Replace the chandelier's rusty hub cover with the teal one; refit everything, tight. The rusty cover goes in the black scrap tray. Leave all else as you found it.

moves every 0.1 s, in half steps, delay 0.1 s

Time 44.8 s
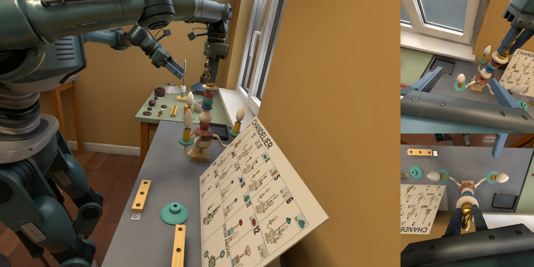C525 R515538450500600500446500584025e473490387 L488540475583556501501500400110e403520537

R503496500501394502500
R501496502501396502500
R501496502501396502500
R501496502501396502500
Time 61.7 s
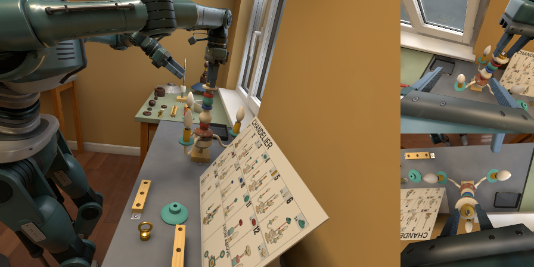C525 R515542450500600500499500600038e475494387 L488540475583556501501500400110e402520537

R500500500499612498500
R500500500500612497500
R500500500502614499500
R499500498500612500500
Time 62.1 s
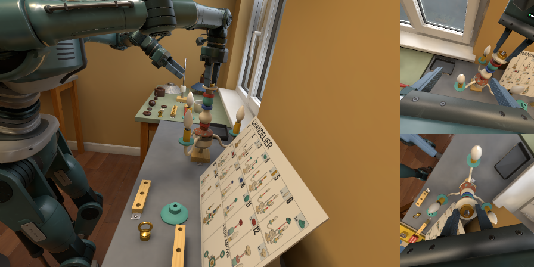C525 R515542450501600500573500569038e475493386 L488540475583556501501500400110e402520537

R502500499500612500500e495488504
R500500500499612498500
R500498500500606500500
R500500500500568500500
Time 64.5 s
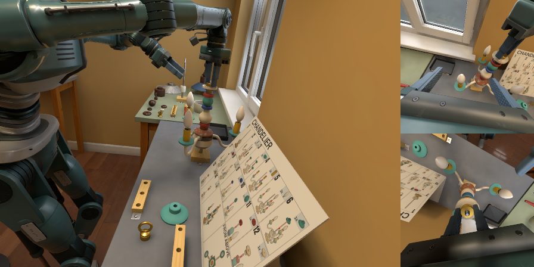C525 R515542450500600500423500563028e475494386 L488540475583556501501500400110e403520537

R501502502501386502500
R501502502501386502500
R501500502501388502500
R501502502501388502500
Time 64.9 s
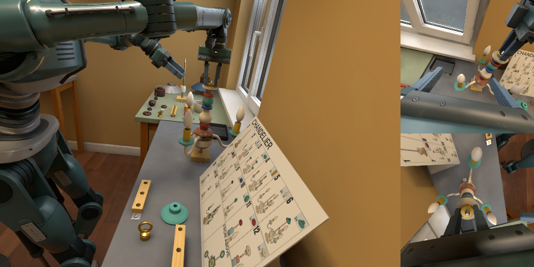C525 R515542450500600500401500486028e475495386 L488540475583556501501500400110e402520537

R500502500501386502500
R500502500501386502500
R500500500500388503500
R500500500500388503500
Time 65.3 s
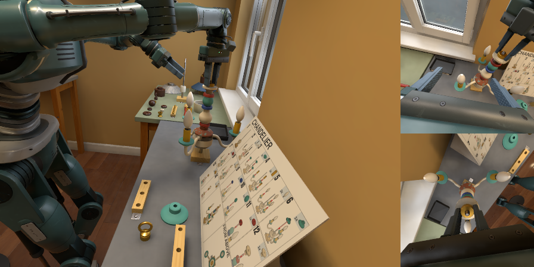C525 R515542450501600500443501418028e476496386 L488540475583556501501500400110e402520537

R500500500500388503500
R500502500498388501500
R500502500500388500500
R500502500500386500500
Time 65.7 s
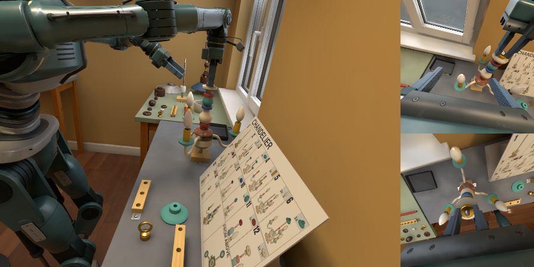C525 R515542450500600500521500402028e476497386 L488540475583556501501500400110e402520537

R500502500498394501500
R500502500498432501500
R500502500500474500500
hold
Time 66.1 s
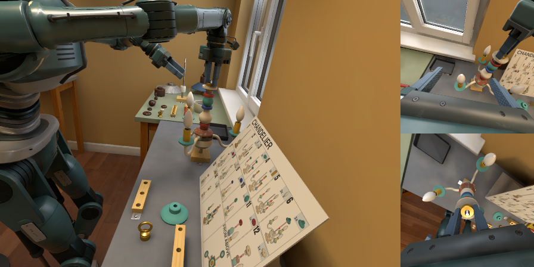C525 R515542450500600500573500432028e476497386 L488540475583556501501500400110e402520537

hold
R500502500500504500510
R500502500500514500500
R500502500500552500500
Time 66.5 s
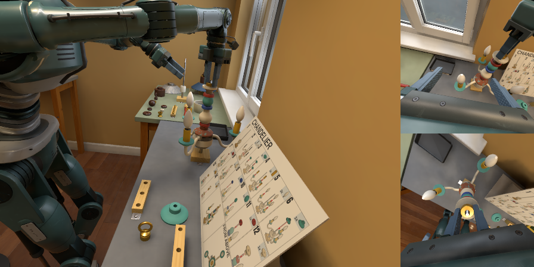C525 R515542450500600500571500429037e476497386 L488540475583556501501500400110e402520537

R500498500500590500500
R500498500500610500500
R500498500499612498500
R500500500499612498500
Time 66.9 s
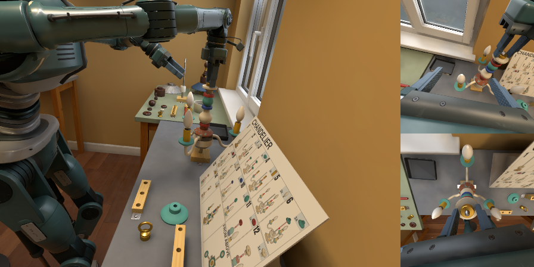C525 R515542450500600500496500400038e476497386 L488540475583556501501500400110e402520537

R500500500500612500500
R500500500502612499500
R500500500499612498500
R500500500499612498500e497490500
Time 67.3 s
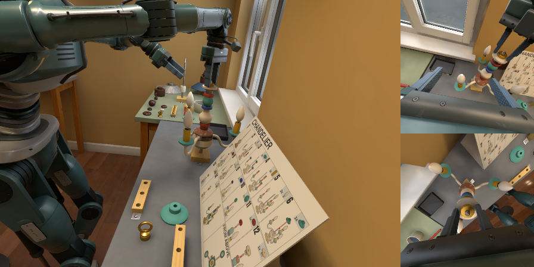C525 R515542450500600500431500428038e476496386 L488540475583556501501500400110e403520537

R500500500500612500500
R500500500502614499500
R500500500499614498500
R500500500499612498500
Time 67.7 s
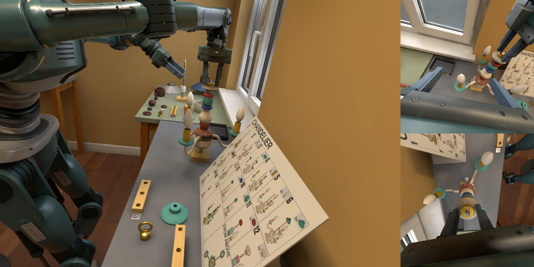C525 R515542450500600500400500502038e475495386 L488540475583556501501500400110e402520537

R500500500500612500500
R500500500500612500500
R500500500499612498500
R498500501499612498500
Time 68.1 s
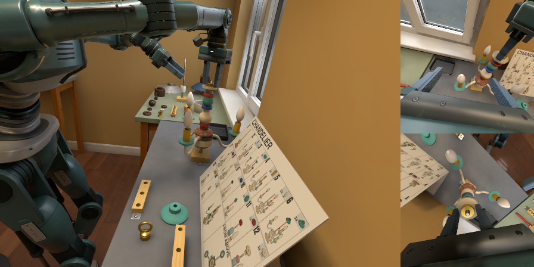C525 R515542450500600500433500574038e475494386 L488540475583556501501500400110e402520537

R500500500499612498500
R502500499499614498500
R500500500502612499500
R500500500502612499500
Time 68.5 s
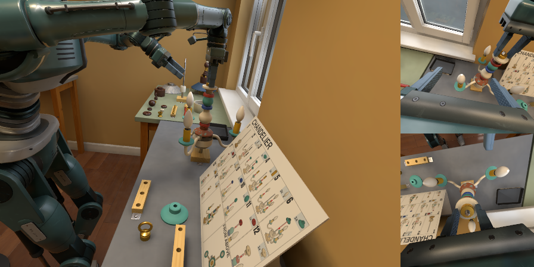C525 R515542450500600500509500600038e475493386 L488540475583556501501500400110e402520537

R500500500500612500500
R500500500499612498500
R500500500499612498500
R500500500500612500500
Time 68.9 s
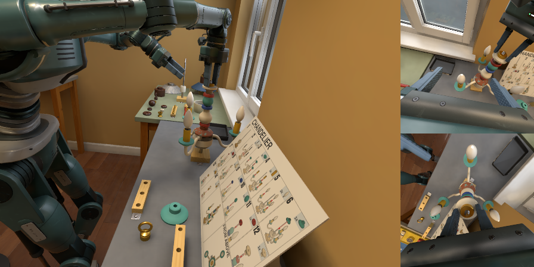C525 R515542450500600500579500561038e475492386 L488540475583556501501500400110e402520537

R500500500500614500500
R500500500500614500500e495486504
R500500500500604500500
R500498500500566500500
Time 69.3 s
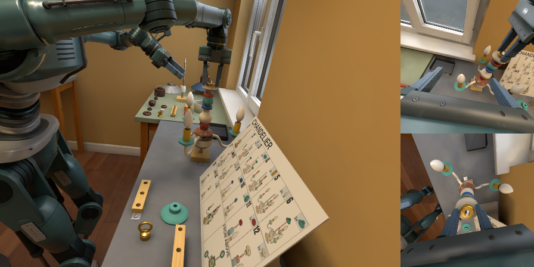C525 R515542450500600500598500479038e474490386 L488540475583556501501500400110e402520537

R500500500500526500500
hold
hold
R500500500500494500462
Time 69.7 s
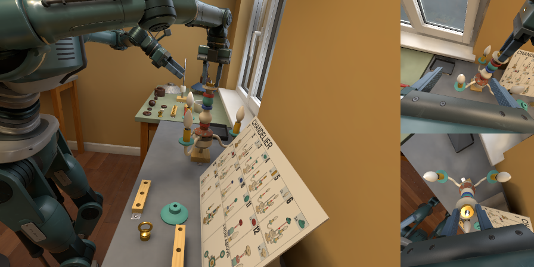C525 R515542450500600500597500474038e474490386 L488540475583556501501500400110e402520537

R500500500500484500500
R500500500500448500500
R500500500500412500500
R500500500500392500500
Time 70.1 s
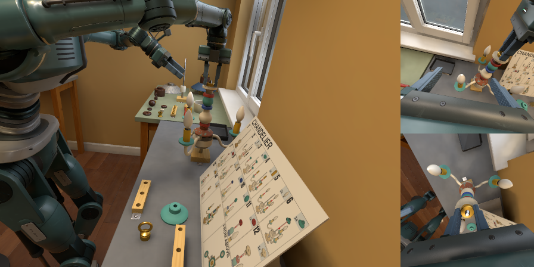C525 R515542450500600500600500510028e474491386 L488540475583556501501500400110e402520537

R500500500500388500500
R502500499500386500500
R502500499500388503500
R502500499500388503500
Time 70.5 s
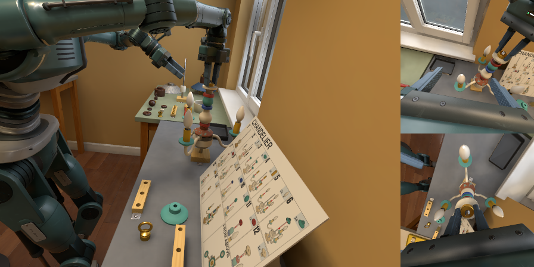C525 R515542450500600500561500580028e475492386 L488540475583556501501500400110e402520537

R500500500501388502500
R500500500500386500500
R500500500500388500500
R500500500500388500500
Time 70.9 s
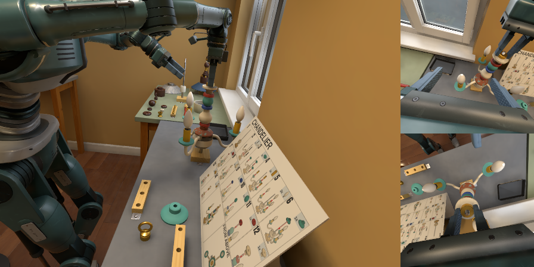C525 R515542450500600500483500599028e475493386 L488540475583556501501500400110e402520537

R500500500501388502500
R500500500501386502500
R500500500501386502500
R500500500501388502500
